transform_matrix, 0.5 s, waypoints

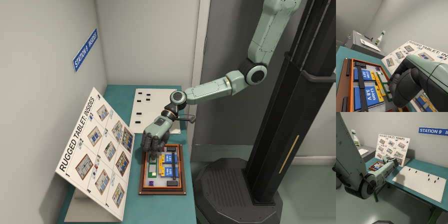R 549 259 35, 22 41 -89, 58 68 46, 0, tips 28 53 97, 23 57 149, 8 52 90, -14 48 80. Camera 526 906 761, -4 -79 -61, -100 3 3
matrix: -0.785 0.580 0.217 0.549 0.613 0.675 0.411 0.259 0.092 0.456 -0.885 0.035; gripper: 0.000; thumb: 0.028 0.053 0.097; index: 0.023 0.057 0.149; middle: 0.008 0.052 0.090; ring: -0.014 0.048 0.080

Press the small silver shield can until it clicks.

matrix: -0.785 0.580 0.216 0.549 0.612 0.676 0.410 0.255 0.092 0.454 -0.886 0.009; middle: 0.008 0.052 0.089; ring: -0.013 0.048 0.080
